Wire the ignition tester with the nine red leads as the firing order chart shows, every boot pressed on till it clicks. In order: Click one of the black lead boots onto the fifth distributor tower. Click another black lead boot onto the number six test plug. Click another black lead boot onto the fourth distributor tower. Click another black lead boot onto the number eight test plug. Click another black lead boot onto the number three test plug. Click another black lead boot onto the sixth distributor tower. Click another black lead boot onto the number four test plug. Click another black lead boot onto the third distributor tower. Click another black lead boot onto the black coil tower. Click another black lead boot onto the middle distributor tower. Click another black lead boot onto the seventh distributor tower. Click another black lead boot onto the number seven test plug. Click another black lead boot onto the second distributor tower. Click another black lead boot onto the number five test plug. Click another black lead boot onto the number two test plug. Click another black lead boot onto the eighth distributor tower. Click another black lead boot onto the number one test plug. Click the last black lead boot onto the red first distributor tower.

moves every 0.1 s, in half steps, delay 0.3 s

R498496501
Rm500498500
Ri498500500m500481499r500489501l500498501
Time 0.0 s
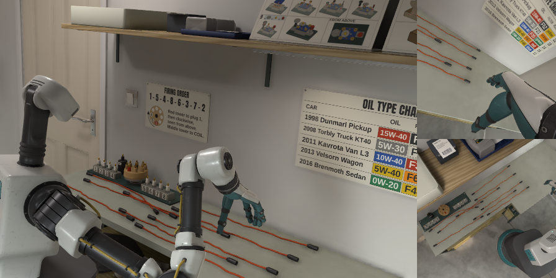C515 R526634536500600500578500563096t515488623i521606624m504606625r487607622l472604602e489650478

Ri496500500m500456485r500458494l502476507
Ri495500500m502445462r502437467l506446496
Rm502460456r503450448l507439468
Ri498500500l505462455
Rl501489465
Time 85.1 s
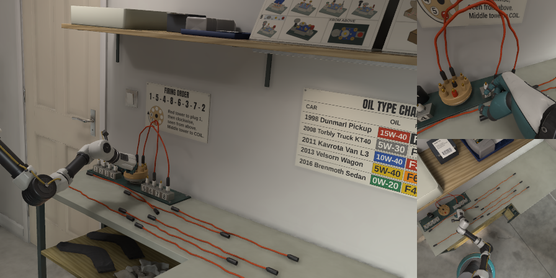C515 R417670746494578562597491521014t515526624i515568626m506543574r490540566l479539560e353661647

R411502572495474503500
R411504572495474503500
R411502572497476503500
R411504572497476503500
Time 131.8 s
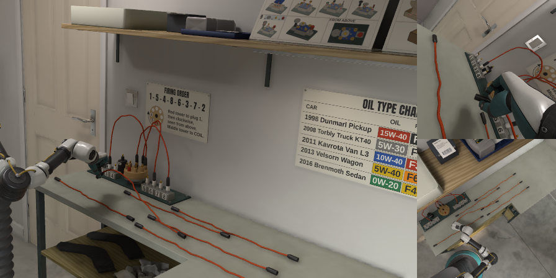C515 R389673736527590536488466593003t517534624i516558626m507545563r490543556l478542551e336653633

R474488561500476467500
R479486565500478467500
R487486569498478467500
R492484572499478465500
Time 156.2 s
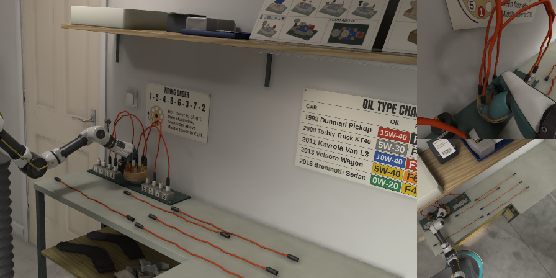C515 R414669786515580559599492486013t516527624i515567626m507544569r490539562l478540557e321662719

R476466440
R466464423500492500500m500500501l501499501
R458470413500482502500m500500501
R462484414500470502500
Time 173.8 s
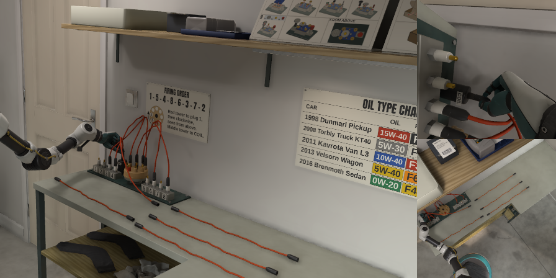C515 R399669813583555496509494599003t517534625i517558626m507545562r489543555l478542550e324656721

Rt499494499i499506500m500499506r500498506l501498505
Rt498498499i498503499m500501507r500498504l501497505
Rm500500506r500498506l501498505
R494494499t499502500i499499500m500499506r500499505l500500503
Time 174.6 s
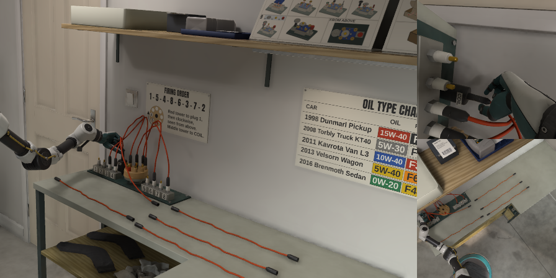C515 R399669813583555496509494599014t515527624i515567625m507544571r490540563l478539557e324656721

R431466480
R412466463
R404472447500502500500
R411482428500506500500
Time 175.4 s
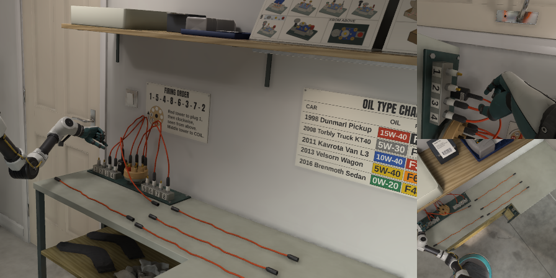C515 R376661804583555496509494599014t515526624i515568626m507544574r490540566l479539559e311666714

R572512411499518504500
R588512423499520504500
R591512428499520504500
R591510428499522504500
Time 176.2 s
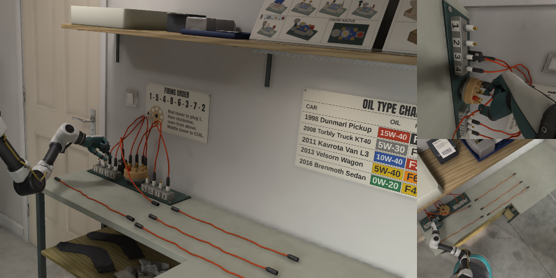C515 R392665769577560477532495595014t515526624i515568626m507544574r490540566l479539559e330671690

R593512429501522504500
R591512428501522504500
R591510428500522502500
R591510428500520502500
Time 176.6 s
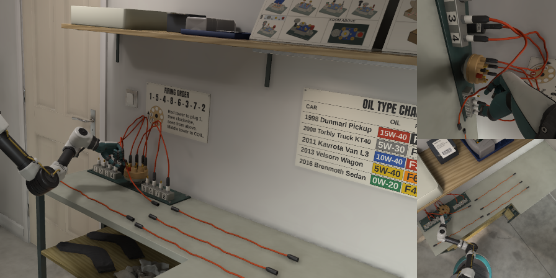C515 R410669754571562465546497589014t515526624i515568626m507544574r490540566l479539559e347663677

R589512428499518504500
R591516426501518504500
R591520428501516502500
R580534436500514502500
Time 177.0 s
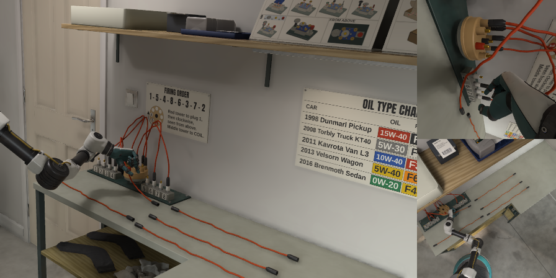C515 R429672740563563456559498581014t515526624i515568626m507544574r490540566l479539559e360650666

R565552447500510502500
R539556467500508502500
R516548486
R500528498
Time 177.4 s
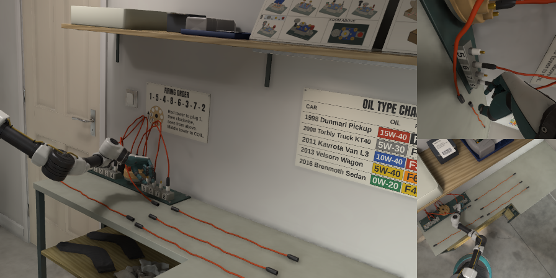C515 R447677726556565449568500574014t515526624i515568626m507544574r490540566l479539559e366640661

hold
R496498499
hold
hold
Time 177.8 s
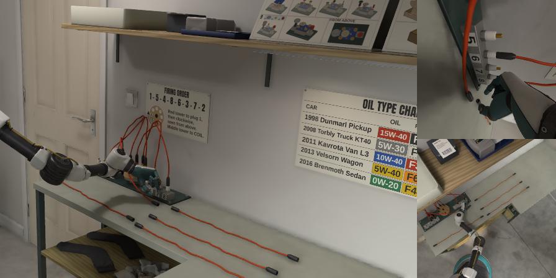C515 R452687721553565447570501571014t515526624i515568626m507544574r490540566l479539559e363646664

R496508499
R496520501
R496530501502500499500
R498530500502498499500
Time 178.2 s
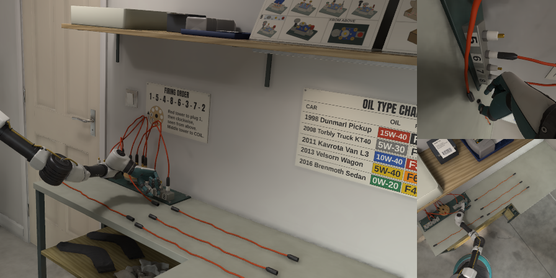C515 R452687721554565447570500571014t515526624i515568626m507544574r490540566l479539559e363646664

R496528499
R496522499
R496518499500500500500
R498510500
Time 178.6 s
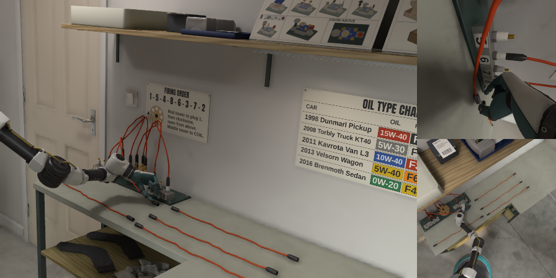C515 R452693721554566447570499571014t515526624i515568626m507544574r490540566l479539559e360650666

R498504500
hold
hold
Rt500505500i500494500
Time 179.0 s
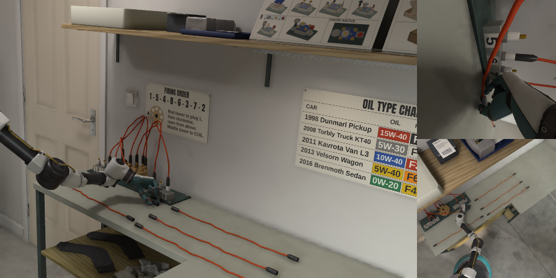C515 R452697721554566448570500572014t515526624i515568626m507544574r490540566l479539559e358652668

hold
Ri501493499
R499498498t501504500i501492499
Rt501504500
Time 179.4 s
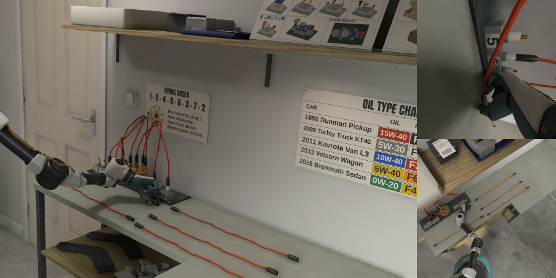C515 R452697721554566448570500572012t514528624i515566626m507544574r490540566l479539559e358652668

Ri501494500
Rt501502499i501496499
Rt501508497i502490496m500500499r500500499l500500499
Rt502515495i503484494m500500497r500500497l500500497
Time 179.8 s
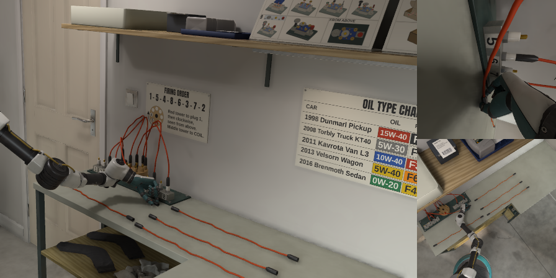C515 R452697722555566448570499572005t515532625i515561626m507544574r490540566l479539559e358652668

Rt502516495i503483494
Rm500500497r500500497l501501497
R497492497m500500497r500500497l501501498
R497486497m500500497l501501498
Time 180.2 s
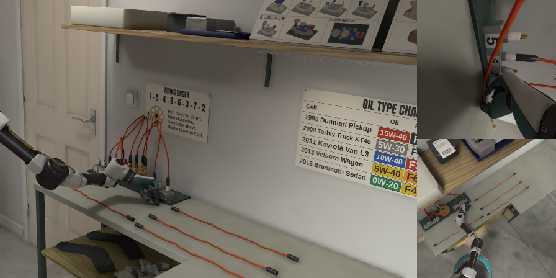C515 R452697721555565448570499572003t515533624i516559625m507544572r490540564l479539557e358652668

R498480500t501513496i502486495m500500497r500501497l500500498
R498478500t500508498i501492497m500500497l500500498
R496482499t500506499i501493498m500500497r500501497l500500498
Rt500507498m500500497l500501498
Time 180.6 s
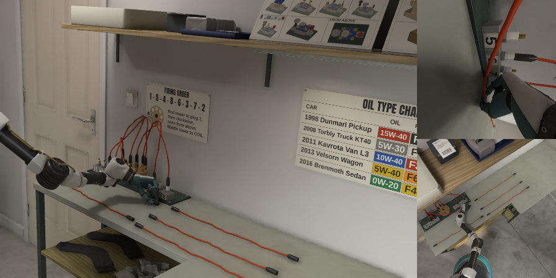C515 R452696721554566448570499572003t515533624i516558625m507544568r490540561l479541555e359652667

Rr500501498
Rt501508498m500501498
hold
R498496500
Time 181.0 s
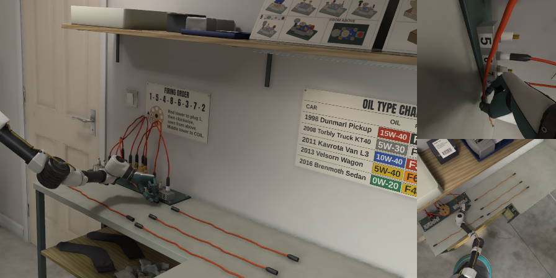C515 R452694721554566448570500572004t515532624i516559626m507544565r490541558l478541552e360650666

R498488500t501512496i502489496m500500501r500501500
R498474500502502500500t502516495i503485494
R493448502508504502500i503484494m499500500r500501499
R481424512515506506500t501517495i502484494
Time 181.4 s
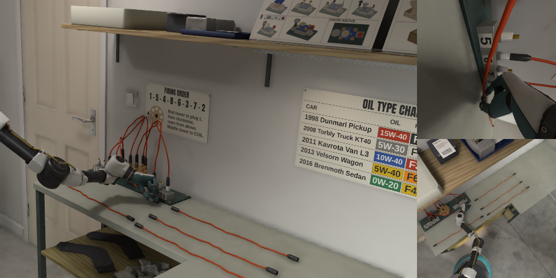C515 R452694721554566448570500572004t515533624i516559626m507545563r490542557l478541552e360650666

R462416529521508507500t502519493i502482493m500500499l500500499
R438428548526512511500
R423448561530514514500t502517494i503484494m500500499
R417462567533514515500t502518494i503482493
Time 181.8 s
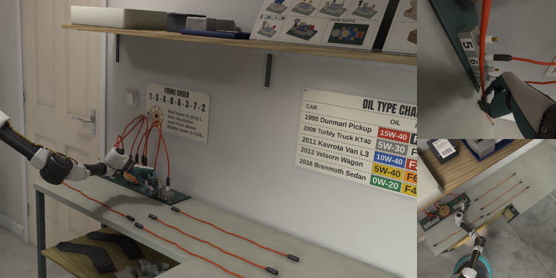C515 R450684723551570451572496570003t515533624i516558625m506545564r490543556l478541551e364644663

R414472569533516515500t502516495i503483494
R417478566534516513500t502518494i503482493
R417478567536516513500t502516495i503484494
R417478566536516513500t502517494
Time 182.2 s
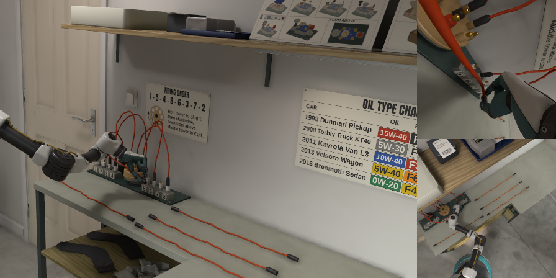C515 R435675736541583463578489561003t515534624i516559625m506545563r490543556l478541551e366641663

R417478567533514515500
R415480567531514514500
R415480567530512512500
R417482566527512509500
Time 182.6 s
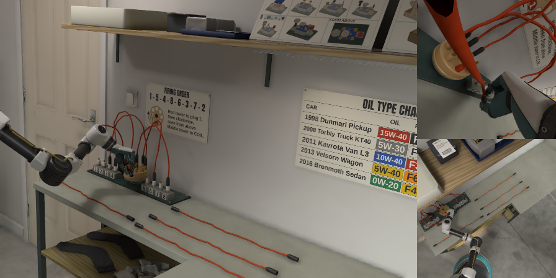C515 R418672750530593481586483549003t515533624i516558625m506545563r490543556l478541551e361649670

R430484556519508507500
R448486542511506505500
R469490523505502503500
hold
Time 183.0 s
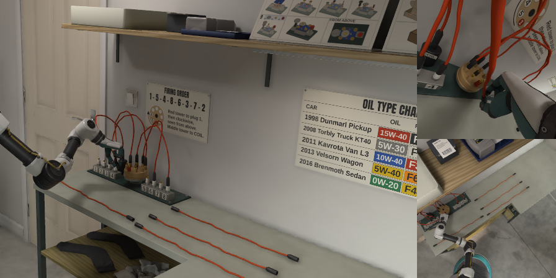C515 R402669764521598497591481538003t515533624i516558625m506545563r490543556l478541551e350659683

hold
hold
hold
hold
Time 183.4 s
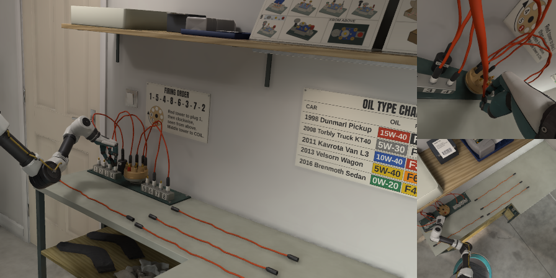C515 R396668768519598500592482536003t515533624i516558625m506545563r490543556l478541551e343662691

hold
B499498500
B497495499
B494490498
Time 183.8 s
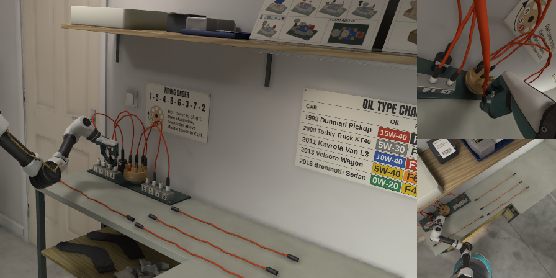C515 R396668768519598500591482536003t515533624i516558625m506545563r490543556l478541551e343662691

B491485498
B488480497
B485476496
B483472496
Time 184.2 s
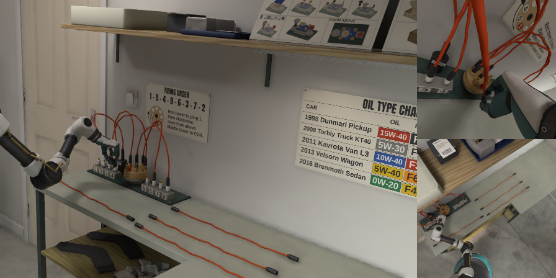C515 R399668766519598500592482536003t515533624i516558625m506545563r490543556l478541551e346662689

B481469496
B479467495
B477464494
Rt503517494 B477462494
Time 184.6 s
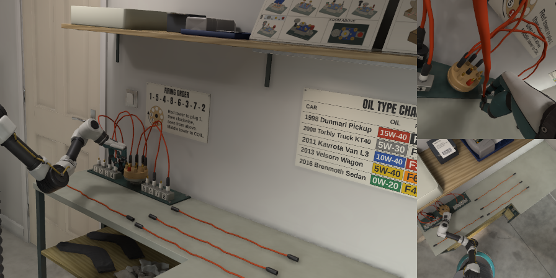C515 R410668756519598500592482535003t515533624i516558625m506545563r490543556l478541551e355662680

B476461494
B475459494
B476460494
B476460494
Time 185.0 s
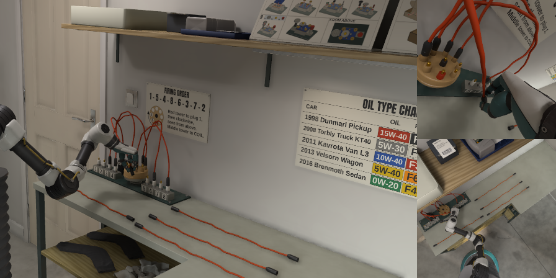C515 R425668741519598500593482533003t515533624i516558625m506545563r490543556l478541551e368662666

B477462494
B477463495
B479466495
B481469495
